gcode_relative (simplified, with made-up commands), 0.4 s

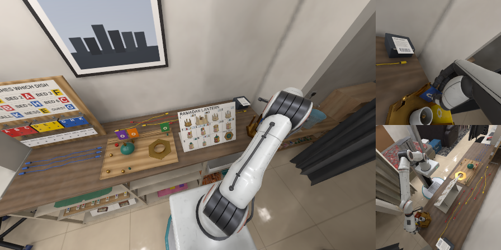R 534 -645 916, 2 -6 -100, 57 -82 6, 16, tips 21 47 176, 34 84 178, 8 85 178, -15 61 84, -31 57 76. Base. Head -15 48. Camera 18 133 1597, 65 -17 -74, -26 -97 0

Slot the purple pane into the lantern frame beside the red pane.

G91 G1 X-0.2 Y-0.7 Z1.7 A0.0 B0.0 C0.0 S16.5
M100 (index) -1.0 0.2 -0.1
M100 (ring) 0.7 -2.5 7.3
M100 (little) 0.5 -1.6 3.7
